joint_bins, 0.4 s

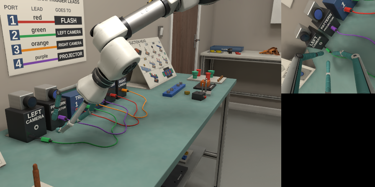R joints 93 -1 -117 80 -133 46 82, 643 216 73, 63 31 -72, -64 -32 -70, 35, tips 0 -24 200, 20 12 199, -20 12 199. Torso joints 439. Base. Camera -27 539 371, 68 -67 -28, -70 -71 0

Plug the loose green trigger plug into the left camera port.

109 115 127 82 138 107 103 0 128 144 123 110 118 122 146 118 122 128 128 128 128
